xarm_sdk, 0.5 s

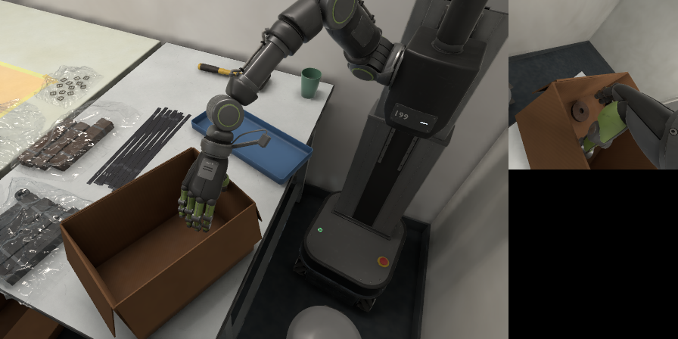R 583 -298 180, -1 -5 -100, 98 19 -2, 83, tips 16 -9 111, 25 102 108, 6 105 113, -12 105 108, -30 100 89. Camera 905 -10 797, -57 -33 -75, -52 85 2
arm.set_servo_cartesian([582.8, -298.5, 179.6, -178.9, 2.5, 101.2])
arm.set_gripper_position(850)
arm.move_thumb(15.9, -8.5, 111.2)
arm.move_index(24.8, 102.4, 108.4)
arm.move_middle(6.2, 104.8, 112.7)
arm.move_ring(-11.7, 105.3, 108.1)
arm.move_little(-29.9, 100.3, 88.7)

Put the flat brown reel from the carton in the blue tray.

arm.set_servo_cartesian([563.6, -291.4, 180.2, -178.9, 2.4, 101.2])
arm.move_thumb(17.3, -17.0, 107.5)
arm.move_index(24.7, 103.1, 107.7)
arm.move_middle(6.1, 105.6, 112.5)
arm.move_ring(-11.9, 105.2, 107.7)
arm.move_little(-29.4, 100.4, 88.6)
